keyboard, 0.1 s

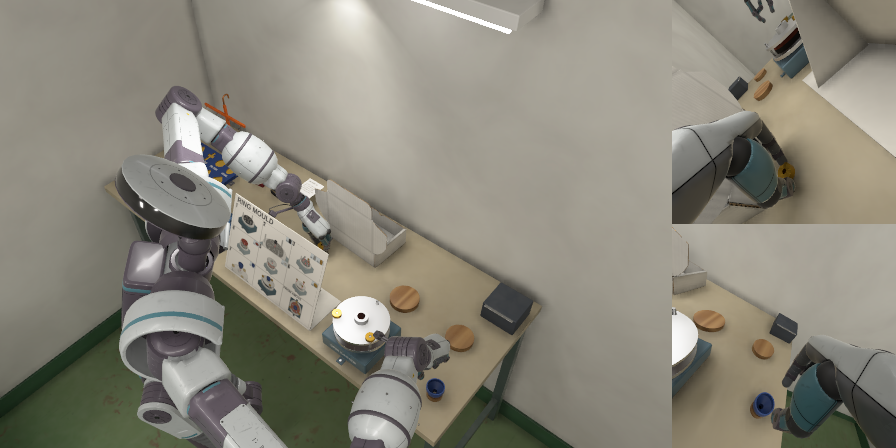R 191 1457 838, 0 100 0, 78 0 63, 22, tips 21 29 153, 22 88 155, 9 54 93. L -122 1618 1446, 11 98 14, -76 0 65, 9, tips 21 -38 153, 23 -81 155, 9 -55 80. Base. Camera 2440, -3 72 69, 100 4 0

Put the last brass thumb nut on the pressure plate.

L> r9 s1 x9
